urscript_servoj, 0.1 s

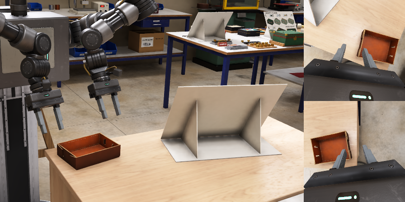R joints 116 7 -115 124 -69 -18 21, 502 -74 974, 50 4 -87, 7 -100 0, 50. L joints 119 16 -120 135 -70 -20 29, 485 165 974, 49 4 -87, 7 -100 0, 50. Torso joints 705. Base. Camera 1668 -598 1514, -74 59 -32, 61 79 6
servoj([2.0205, 0.1146, -2.0010, 2.1704, -1.2041, -0.3212, 0.3752]) # right
rq_move(139) # right
servoj([2.0738, 0.2727, -2.0942, 2.3496, -1.2261, -0.3556, 0.5146]) # left
rq_move(138) # left
set_torso([0.705])
set_base([0.000, 0.000, 0.0000])

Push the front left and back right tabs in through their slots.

halt
